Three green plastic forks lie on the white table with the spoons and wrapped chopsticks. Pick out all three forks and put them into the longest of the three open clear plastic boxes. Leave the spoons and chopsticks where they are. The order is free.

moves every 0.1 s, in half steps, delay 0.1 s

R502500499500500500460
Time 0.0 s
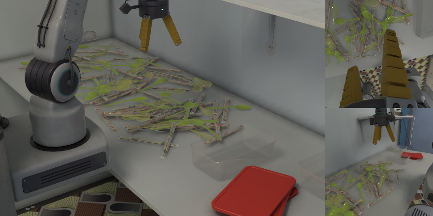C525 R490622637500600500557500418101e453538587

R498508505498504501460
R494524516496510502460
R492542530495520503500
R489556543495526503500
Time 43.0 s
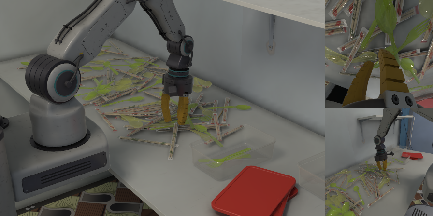C525 R504682633493600493600507506028e480568608

R499506498
hold
R502502499
hold
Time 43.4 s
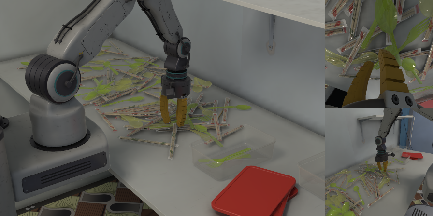C525 R504683633495600495600505505028e480568608

hold
hold
hold
hold
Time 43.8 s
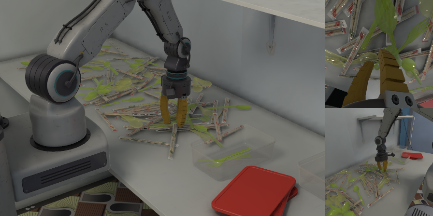C525 R504683633495600495600505505028e480568608

R499500498500500500471
hold
hold
hold
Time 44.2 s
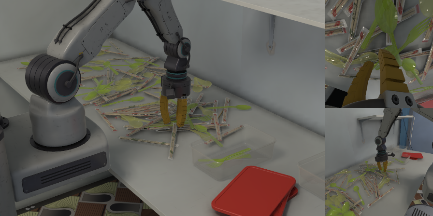C525 R504683633495600495600505505024e480568608

hold
hold
hold
hold
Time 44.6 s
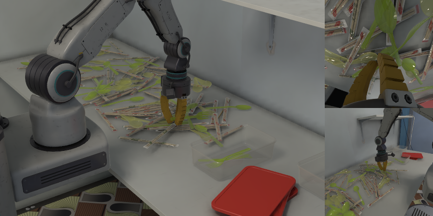C525 R504683633495600495600505505005e480568608

hold
hold
hold
hold
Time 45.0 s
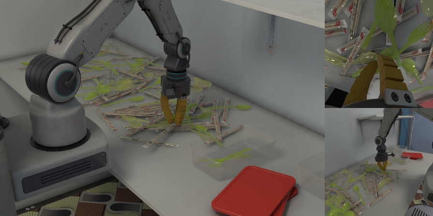C525 R504683633495600495600505505001e480568608

hold
R501492497
R501484497
R501476497
R501474497
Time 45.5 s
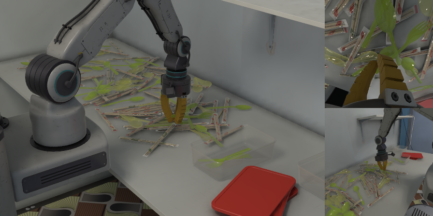C525 R504681633495600495600505505001e479567608

R502474499
R502476499
hold
hold
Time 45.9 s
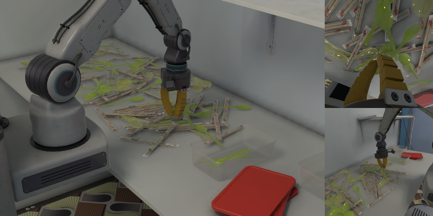C525 R504676633495600495600505505001e478563606

hold
hold
R498506496495500504500
R495514494493500508500
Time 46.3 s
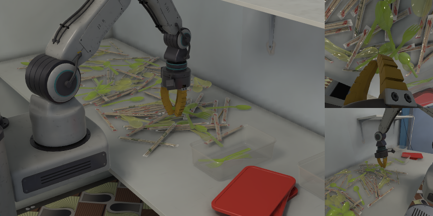C525 R504676633495600495600505505001e478563606

R494520492491500509500
R495520494491500509500
R497516495493500508500
R498512496495500504500
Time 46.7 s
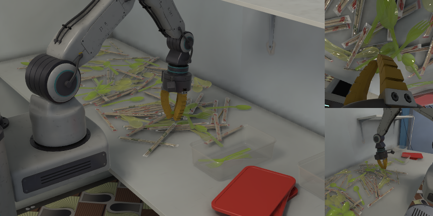C525 R503679632489599489599511504001e480568608

hold
hold
R499500498500500500500
hold
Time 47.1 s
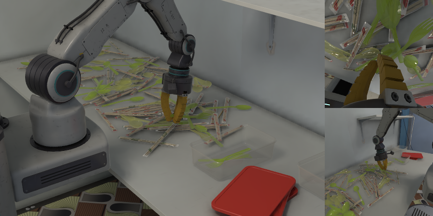C525 R502681631487598487599514504001e481570609

R501500497500500500510
R502498499
hold
hold
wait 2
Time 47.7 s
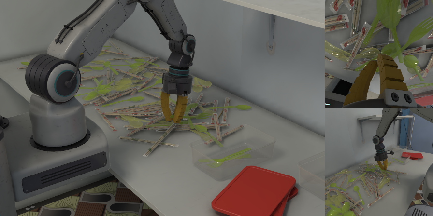C525 R502681632487598487599514504010e481570609

R499500498500500500497
hold
hold
hold
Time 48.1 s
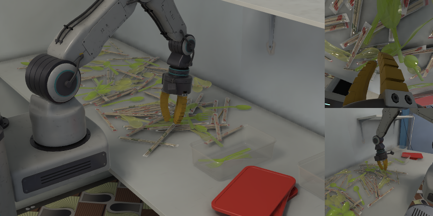C525 R502681631487598487599514504010e481570609

hold
hold
R502500499500500500495
R502500499500500500495
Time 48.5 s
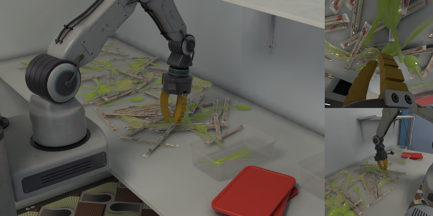C525 R502681631487598487599514504010e481570609

hold
hold
hold
hold
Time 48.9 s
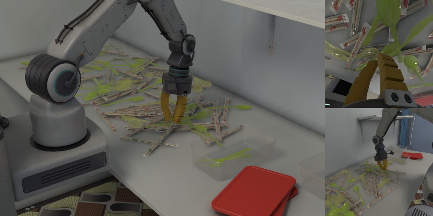C525 R502681632487598487599514504006e481570609

hold
hold
hold
R501490497
